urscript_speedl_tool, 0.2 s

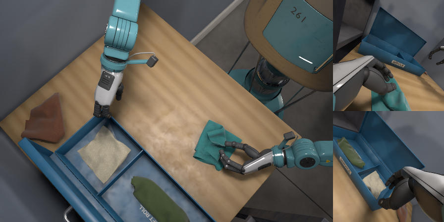R -146 751 247, -4 100 -7, -49 -8 -87, 41, tips 15 19 125, 21 74 125, 4 75 126. L 190 859 140, -77 33 55, 56 -7 82, 16, tips 15 -31 125, 21 -62 126, 4 -63 125. Base. Camera 1773, 1 96 29, 100 -1 0

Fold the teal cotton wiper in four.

speedl(in_tool([0.000, 0.000, 0.000, 0.00, 0.00, 0.00]), a=5) # right
rq_move(147) # right
set_thumb([0.000, 0.000, 0.000]) # right
set_index([0.000, 0.000, 0.000]) # right
set_middle([0.000, 0.000, 0.000]) # right
speedl(in_tool([-0.005, -0.004, -0.034, -0.02, -0.14, 0.02]), a=5) # left
rq_move(189) # left
set_thumb([0.000, 0.014, 0.001]) # left
set_index([0.000, -0.014, 0.001]) # left
set_middle([0.000, -0.015, 0.001]) # left
set_base([0.000, 0.000, 0.00])
